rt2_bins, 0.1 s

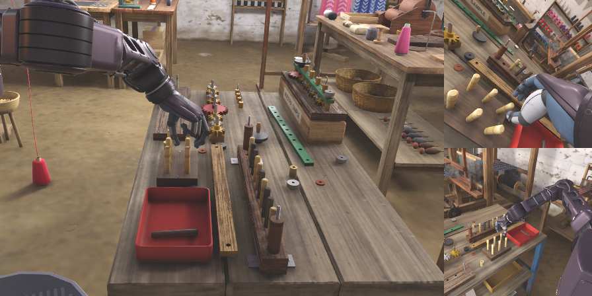R 481 -243 104, 0 0 -100, 94 -33 0, 30, tips 12 18 104, 20 60 105, 5 61 105, -8 34 56, -18 33 50. Base. Camera 218 -1013 482, 37 82 -43, 92 -39 5

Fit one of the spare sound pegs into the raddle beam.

0 128 128 124 128 128 128 187 128 128 128 128 128 128 128 128 128 128 128 128 128 128 128 128 128 128
